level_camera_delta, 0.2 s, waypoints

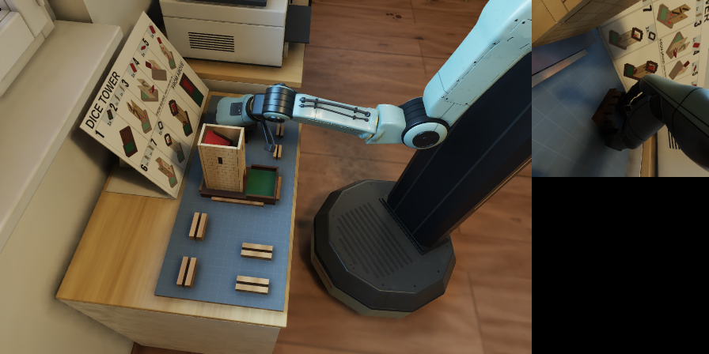R -66 775 700, 6 85 53, -99 0 11, 48, tips 20 10 149, 19 102 150, 8 52 79, -14 50 71. Base. Camera 1527, 2 83 55, 100 -3 0

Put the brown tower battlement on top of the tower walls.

R500498500500500500485t501518499i501482499m500500498r500501498 B500500500
